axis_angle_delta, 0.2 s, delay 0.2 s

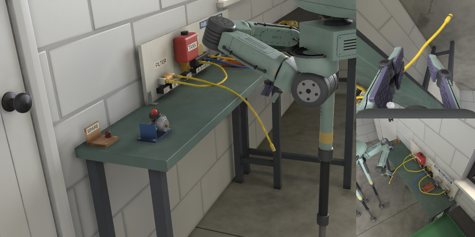R 208 -379 800, 49 -15 -86, -23 93 -29, 40. Base. Camera 865 1191 1361, -17 -92 -35, -97 22 -9

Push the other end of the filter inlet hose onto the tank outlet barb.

position: -2.8 3.6 -8.4; rotation: 0.49 -0.29 -0.82 26.2
base: 0.0 0.0 0.0
